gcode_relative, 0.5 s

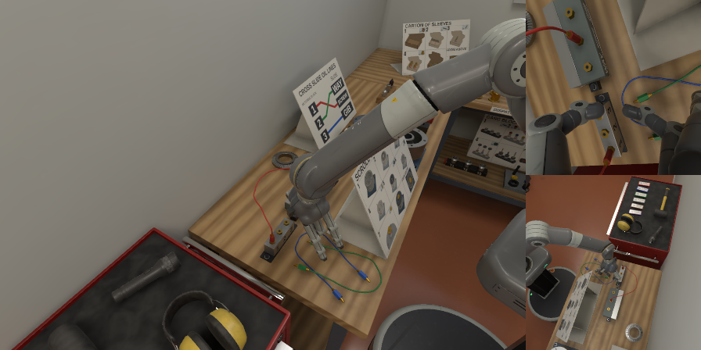R 562 305 84, 26 -23 -94, -96 6 -28, 27, tips 0 -26 158, 30 125 157, 0 24 160, -30 124 157. Camera 156 743 783, 61 -44 -66, -61 -79 -4

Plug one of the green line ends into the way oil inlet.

G91 G1 X-37.2 Y0.5 Z-20.2 A9.6 B14.6 C-23.2 S26.8
